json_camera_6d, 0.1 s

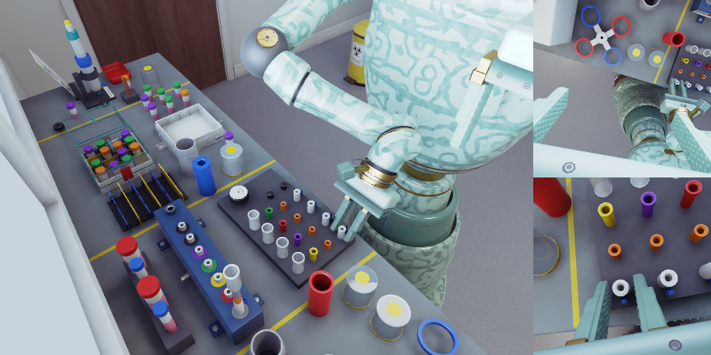R 155 106 745, -38 84 39, -64 -54 55, 25. L 234 -10 335, 4 68 73, -64 -54 55, 110. Base. Camera 657, -4 -68 -73
{"right": {"position": [0.155, 0.106, 0.745], "rotation": [-0.668, 0.042, -0.743, -0.640, -0.541, 0.546], "gripper": 0.025}, "left": {"position": [0.234, -0.010, 0.335], "rotation": [-0.766, 0.491, -0.415, -0.641, -0.539, 0.546], "gripper": 0.110}, "base": [0.000, 0.000, 0.000]}

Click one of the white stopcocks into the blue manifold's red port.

{"right": {"position": [0.154, 0.106, 0.745], "rotation": [-0.669, 0.042, -0.742, -0.640, -0.541, 0.546], "gripper": 0.000}, "left": {"position": [0.234, -0.011, 0.335], "rotation": [-0.766, 0.491, -0.415, -0.641, -0.539, 0.546], "gripper": 0.110}, "base": [0.000, 0.000, 0.000]}
